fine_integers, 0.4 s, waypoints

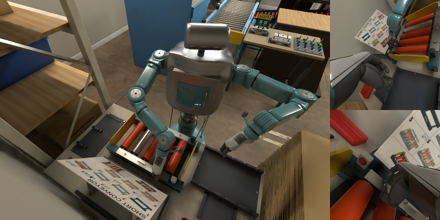R 623 -55 71, 2 0 -100, 99 -17 2, 2, tips 15 35 106, 21 58 108, 7 45 71. L 479 241 247, 0 -1 -100, -71 70 -1, 20, tips 15 -29 125, 21 -64 125, 4 -64 125. Base. Camera 897 58 941, -62 -20 -76, -31 95 1
62324,-5499,7079,23916,20173,193,166,1485,3469,10630,2064,5796,10791,664,4474,7103,47889,24061,24734,12063,-28999,132,2001,1494,-2906,12473,2127,-6387,12513,401,-6427,12541,0,0,0

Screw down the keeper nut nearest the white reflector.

62306,-5517,6986,23927,20167,169,495,1894,3219,10534,1775,6193,10677,663,4472,7071,47899,24062,24730,12063,-28999,131,1999,1483,-2862,12430,2129,-6380,12514,399,-6420,12544,0,9,3
